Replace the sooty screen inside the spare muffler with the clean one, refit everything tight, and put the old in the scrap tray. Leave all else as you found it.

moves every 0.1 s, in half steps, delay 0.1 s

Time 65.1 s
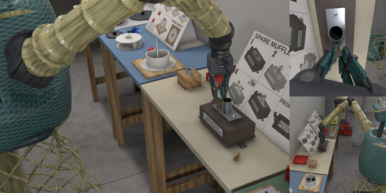C530 R555669540500600500400500506017e502544456

R504498496500614500500e487454549
R506502495500616500500
R504510496500616500500e489456563
R503514497500584500500
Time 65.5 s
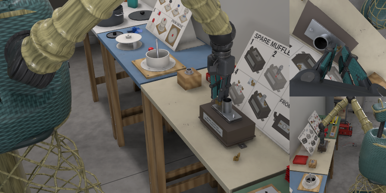C530 R555670539500600500439500580017e499534467

R501520499500536500483
R499518499500472500500
R499508501500416500500e515540451
R496502504500388500500e515552433
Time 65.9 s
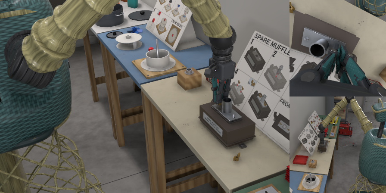C530 R556673539500600500447500585003e500532472

R496502504500382500500
R496502504500384500500e513552443
R494502503500386500500
R496502501500388500500e510548454
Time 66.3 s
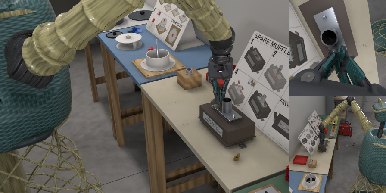C530 R555673540500600500401500516003e503542460

R496502501500388500500
R496502501500388500500e508546461
R497502500499388501500
R497502500500388500500e505540469
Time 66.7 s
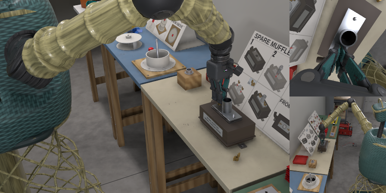C530 R555673539500600500421500439003e504551451

R497502500500390500500
R499502499500392500500e504536475
R499502499500394500500
R500502500500394500500e504534478
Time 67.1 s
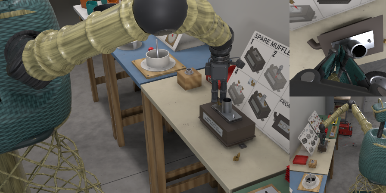C530 R554673539500600500489500401003e505559445

R500502500500412500511
R499502501500454500500
R500502503500486500500
hold
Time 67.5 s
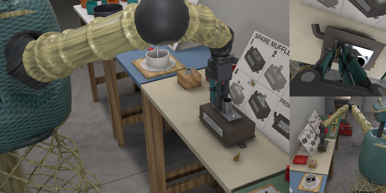C530 R554673539500600500537500407017e505563442

hold
hold
R499482501500544500500
R497466505500586500500e488468508
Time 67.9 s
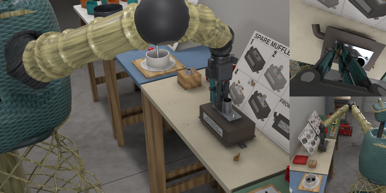C530 R554673539500600500534500406017e506563442

R497470508500602500500e491466514
R499490511500604500500e497468524
R502502509500606500500e500468530
R503502506500608500500e496466525
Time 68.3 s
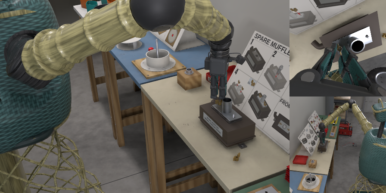C530 R554669540500600500460500409017e504556445

R499498501500610500500
R497498500500610500500e493460531
R499498501500608500500
R500500503500608500500e491458538
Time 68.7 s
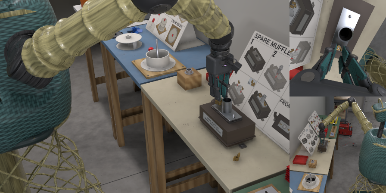C530 R554669540500600500406500467017e503549452

R501500501500610500500
R501498499500612500500e489456545
R504498496500614500500
R505502493500616500500e488454556
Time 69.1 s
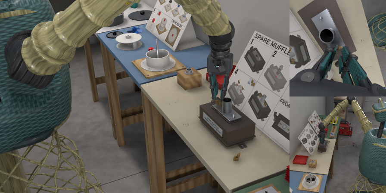C530 R555669540500600500412500547017e501539461

R506508495500616500500e489454566
R503514497500584500500e497470554
R500522500500536500483e507494529
R497518500500472500500e512520489
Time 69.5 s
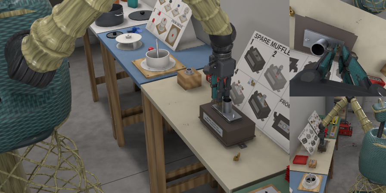C530 R556671539500600500462500593017e499530473

R499508501500416500500e514540453
R496502504500388500500e515552436
R496502504500382500500
R496502504500384500500e513554440
